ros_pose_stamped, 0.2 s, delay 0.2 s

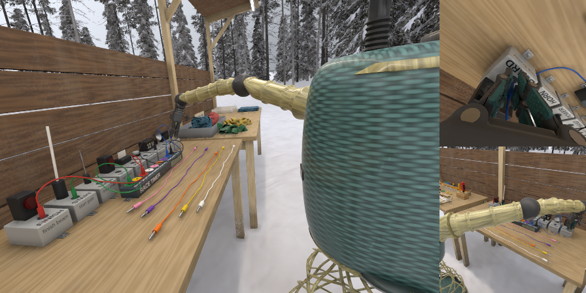R 950 -698 97, 29 19 -94, -54 84 1, 12. Base. Camera 252 590 368, 28 -92 -26, -96 -26 -9
pose: {position: {x: 0.9500, y: -0.6981, z: 0.0972}, orientation: {x: -0.277, y: 0.945, z: 0.053, w: 0.167}}
gripper: {position: 0.0125}
base: {forward: 0.0000, left: 0.0000, turn_left: 0.000}

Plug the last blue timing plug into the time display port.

pose: {position: {x: 0.9502, y: -0.6980, z: 0.0742}, orientation: {x: -0.281, y: 0.957, z: 0.021, w: 0.069}}
gripper: {position: 0.0063}
base: {forward: -0.0001, left: 0.0000, turn_left: 0.000}
